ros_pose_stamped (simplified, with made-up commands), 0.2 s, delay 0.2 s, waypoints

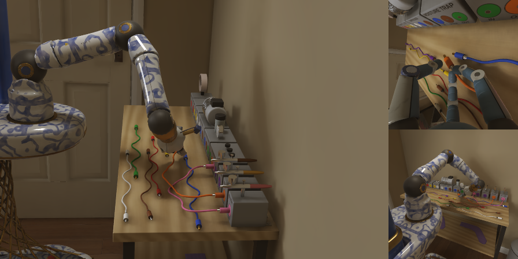R 544 -73 47, 28 72 -64, -26 -59 -77, 15, tips 0 -32 147, 5 4 146, -8 3 147. Base. Camera 405 -1501 660, 13 93 -35, 99 -11 6
pose: {position: {x: 0.5443, y: -0.0734, z: 0.0474}, orientation: {x: -0.888, y: 0.180, z: -0.072, w: 0.417}}
gripper: {position: 0.0155}
thumb: {thumb_x: 0.0000, thumb_y: -0.0321, thumb_z: 0.1471}
index: {index_x: 0.0054, index_y: 0.0035, index_z: 0.1461}
middle: {middle_x: -0.0080, middle_y: 0.0032, middle_z: 0.1469}
base: {forward: 0.0000, left: 0.0000, turn_left: 0.000}

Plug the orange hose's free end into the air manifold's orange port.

pose: {position: {x: 0.5491, y: -0.0826, z: 0.0621}, orientation: {x: -0.876, y: 0.212, z: -0.090, w: 0.425}}
gripper: {position: 0.0206}
index: {index_x: -0.0170, index_y: 0.0000, index_z: 0.1311}
middle: {middle_x: 0.0042, middle_y: -0.0008, middle_z: 0.1406}
base: {forward: 0.0002, left: -0.0001, turn_left: 0.001}
